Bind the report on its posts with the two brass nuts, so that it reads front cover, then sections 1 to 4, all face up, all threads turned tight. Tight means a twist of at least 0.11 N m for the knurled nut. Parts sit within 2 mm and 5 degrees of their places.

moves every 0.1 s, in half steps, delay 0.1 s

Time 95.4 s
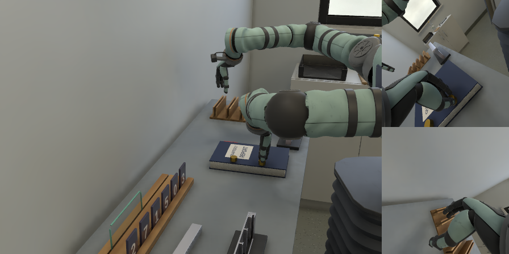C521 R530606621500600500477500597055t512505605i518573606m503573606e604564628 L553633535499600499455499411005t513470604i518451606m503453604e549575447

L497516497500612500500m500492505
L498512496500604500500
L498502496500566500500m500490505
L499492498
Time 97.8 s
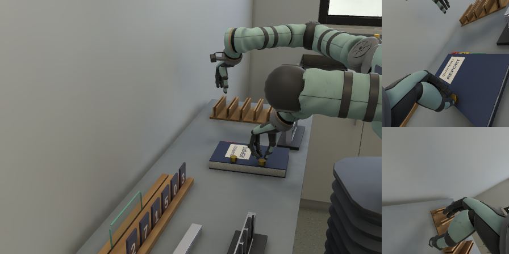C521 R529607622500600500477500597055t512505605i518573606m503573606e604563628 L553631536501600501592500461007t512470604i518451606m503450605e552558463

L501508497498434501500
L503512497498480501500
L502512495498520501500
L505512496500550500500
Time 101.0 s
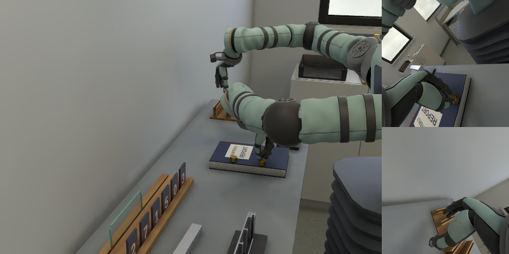C521 R529607621500600500477500597055t512505605i518573606m503573606e604563628 L552632535499600499440499420007t512471605i518450606m503451605e548573447

L503496501503402501500
L504496498503412501500e504414509
L507496497501422497500e502480499
L504496498501420497500e497540493
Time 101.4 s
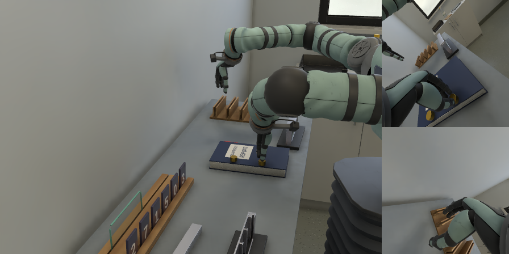C521 R529607622500600500477500597055t512505605i518573606m503573606e604563628 L553631536499600499506499400007t512471605i518450606m503451605e548558445

L499496498503408501500
L497496499503400501500
L499494503501396502500
L502496504499396503500
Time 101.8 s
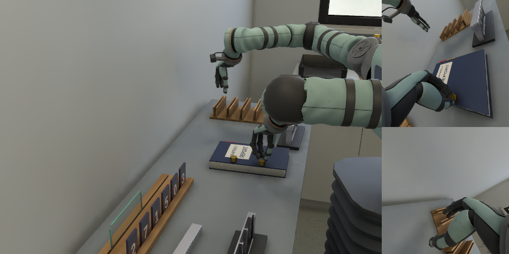C521 R529607621500600500477500597055t512505605i518573606m503573606e604563628 L552631535501600500570499428007t512471605i518450606m503451605e549563453

L503500501499396503500
L501504497501414502500
L501510497501454502500
L503514497498496501500
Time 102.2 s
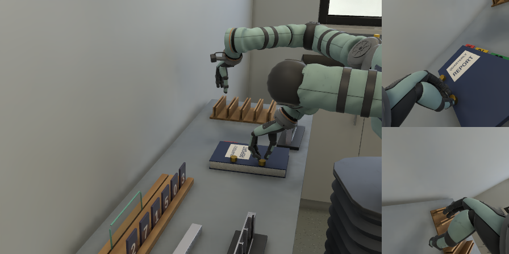C521 R529607622500600500477500597055t512505605i518573606m503573606e604563628 L552632536500600501599500487007t512471605i518450606m503451605e553560468

L502512495497532499500
L505514496499562498500e480526448
L505514496499588498500e477528425
L502514495497606499500m500498502e480528415
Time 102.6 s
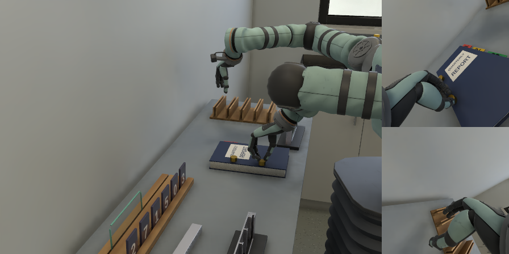C521 R529606621500600500477500597055t512505605i518573606m503573606e604563628 L553633536500600501590501457006t513470604i518450606m503452604e550563457

L502514495497610499500e486516424
L502514495500604500500t499501500e492500445
L502514495500592500500m500498503e497486473
L502514495499580498500t499501500m500497503
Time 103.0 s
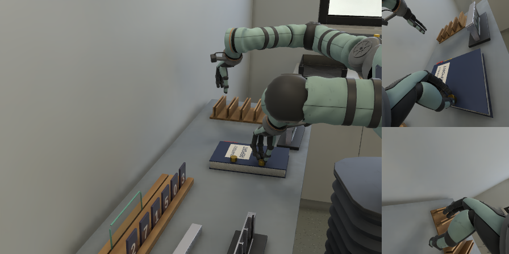C521 R529607621500600500477500597055t512505605i518573606m503573606e604563628 L553633536500600500533500406006t513470604i518450606m503452604e548560446

L500514496500574500500e498512496
L498514496501576502500m500497504e498584484
L498514494500580500500m500495504e502612490
L498514494499590498500
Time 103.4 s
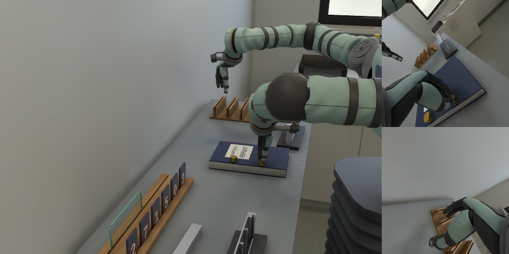C521 R530606621500600500477500597055t512505605i518573606m503573606e604563628 L553633536499600499475499403006t514471604i518450606m504453604e548571444

L498516496499602498500t498501501m500494505
L498516496502608499500
L498516496502610499500m499493505
L497508497500582500500t497500500m499492505
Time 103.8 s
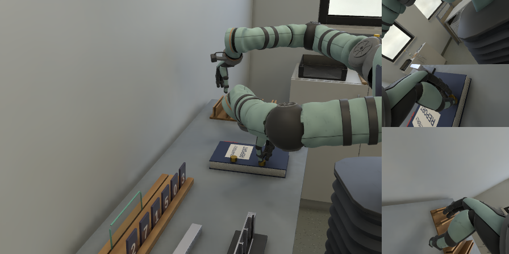C521 R529606621500600500477500597055t512505605i518573606m503573606e604564628 L553633535500600500415500448006t514471605i518450606m504454604e552580460

L497496499500538500500m499491505
L500492500
Lt501500500m499491503
Lm500493502
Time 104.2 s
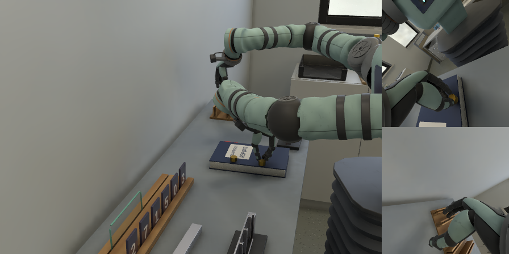C521 R529607621500600500477500597055t512505605i518573606m503573606e604563628 L552632535500600500404500473009t511471605i518450606m503448608e553579464

Lm500503498
Lm501506497
hold
L501496497500490500500m500503498
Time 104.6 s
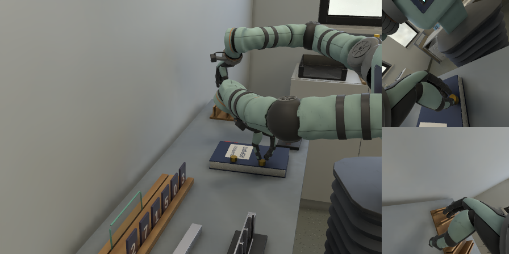C521 R529607621500600500477500597055t512505605i518573606m503573606e604563628 L553632536500600500404500473008t512470605i518450606m503449606e553579464

L501496497500452500500m500501499e485496454
L502494495500416500500
L502494495500400500500
L503496497502398499500
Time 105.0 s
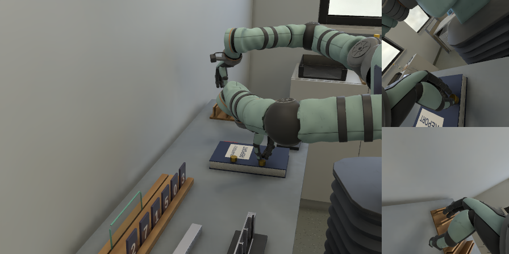C521 R529607622500600500477500597055t512505605i518573606m503573606e604563628 L552632535499600499425499434007t512470605i518450606m503451605e549577450

L502496499503398501500e489438453
L503496501501400502500
L504496500502408499500e500420506
L506496500504416498500e500484500
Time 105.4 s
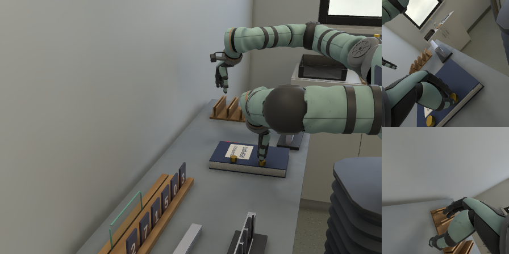C521 R529607621500600500477500597055t512505605i518573606m503573606e604563628 L552631535499600498492498400007t512470605i518450606m503451605e548560445

L504496498502414499500
L499496498502404499500
L498496501503398501500
L501494502501396502500
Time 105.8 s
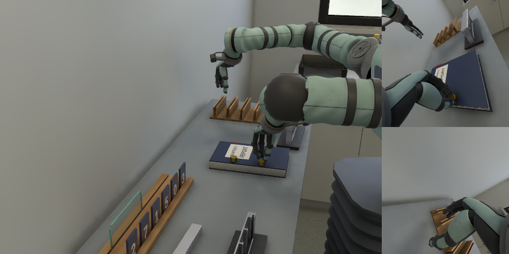C521 R529607621500600500477500597055t512505605i518573606m503573606e604563628 L553631535501600500558499418007t512470605i518450606m503451605e548563450

L501496502499398503500
L500502500499398503500
L501506497499424503500
L503512497498468501500
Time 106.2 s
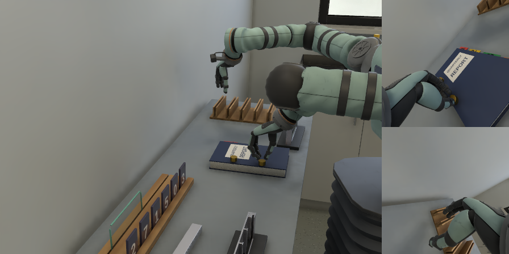C521 R529607622500600500477500597055t512505605i518573606m503573606e604563628 L552632536500600501598500480007t512470605i518450606m503451605e553560467

L503514497500508500500
L502512495500542500500
L503512497497572499500
L503514497497594499500i500501500m500499502e478528422
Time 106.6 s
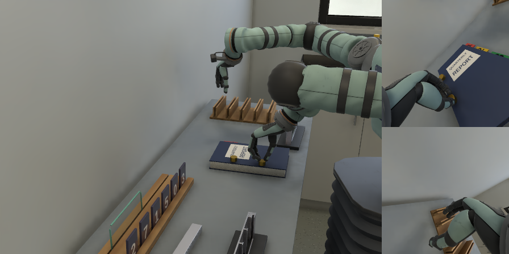C521 R529606621500600500477500597055t512505605i518573606m503573606e604564628 L552633536499600501594501466006t513470605i518450606m504452604e550563460

L502514495499606498500e484518420
L502514495499610498500
L502514495500602500500m500498503
L502514495500586500500m500497503
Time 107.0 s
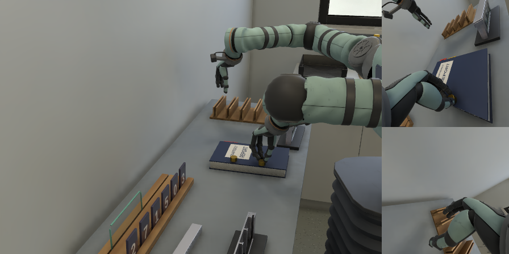C521 R529607621500600500477500597055t512505605i518573606m503573606e604563628 L553633536500600500542500409006t513470605i518451606m504452604e548562446

L500514496500578500500t499501500e501484502
L498514496498576501500m500496504e498538494
L498514494498580501500e497590488
L498514494500586500500e504598505
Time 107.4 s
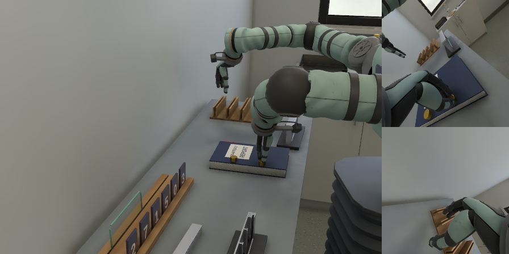C521 R530607622500600500477500597055t512505605i518573606m503573606e604564628 L553633536499600499483499401006t513471605i518451606m504453604e548567445

L498514494501596497500i499500499m500494504e511582537
L498514494501606497500e517558567
L498514496500610500500m499493505
L498512496500600500500m499492505
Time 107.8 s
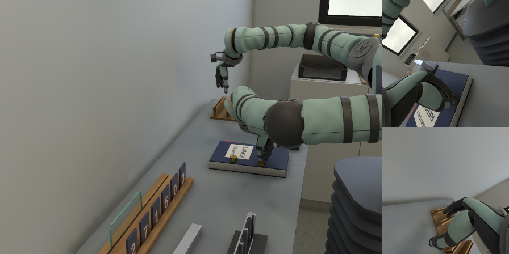C521 R529607621500600500477500597055t512505605i518573606m503573606e604564628 L553633535500600500420500440005t513470604i517451605m504453604e551578457

L498500496500558500500t498500500i501500501
L499492498500520500500m500491505
L501492497t499500500m500491504
Lt501500500
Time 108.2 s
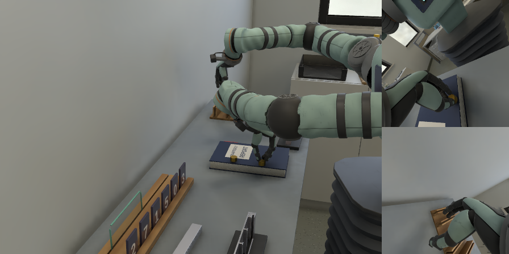C521 R529607621500600500477500597055t512505605i518573606m503573606e604563628 L552632535500600500404500473007t512471604i518451606m503450607e553577464

hold
Lm500502498
L502496499m500506497
hold
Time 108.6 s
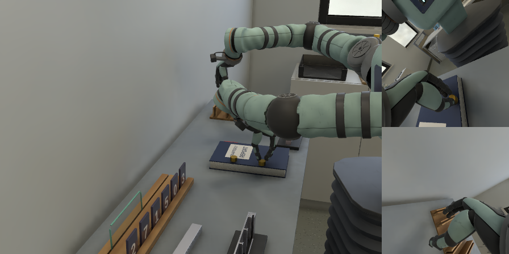C521 R529606621500600500477500597055t512505605i518573606m503573606e604563628 L553632535500600500404500473009t513471604i518451606m503446608e553577464

L502496499500472500500m500503498
L504496498500432500500e480496437
L504496498503408501500
L503496497503400501500
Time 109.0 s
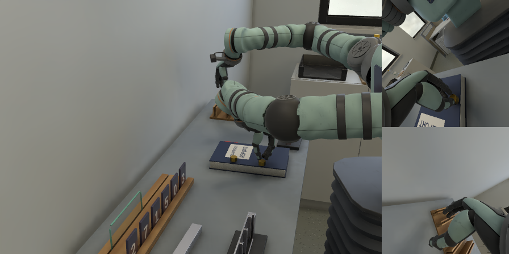C521 R529607622500600500477500597055t512505605i518573606m503573606e604563628 L552632536499600499419499442007t513471604i518451606m503451605e549576452

L501496497502400499500e488448444
L503496501500400500500
L503496503503408501500
L504496500502424499500
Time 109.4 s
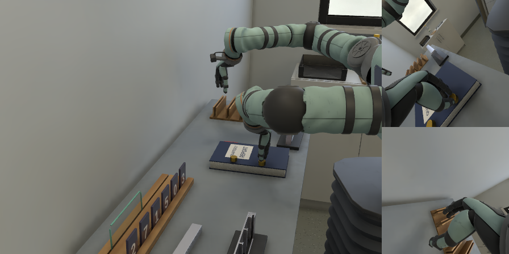C521 R529606621500600500477500597055t512505605i518573606m503573606e604563628 L552632536499600499482498402007t513471604i518451606m503451605e548558446

L505496496501432497500e502480506
L503496497502424499500e495536493
L499494498503410501500
L498494501503400501500
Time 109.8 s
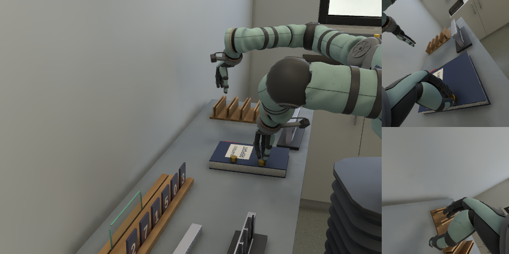C521 R529607621500600500477500597055t512505605i518573606m503573606e604563628 L553632535501600499539499408007t513471604i518451606m503451605e548558448

L501496502501398502500
L502498504499400503500e520486585
L501500502499400503500
L501506497501426502500
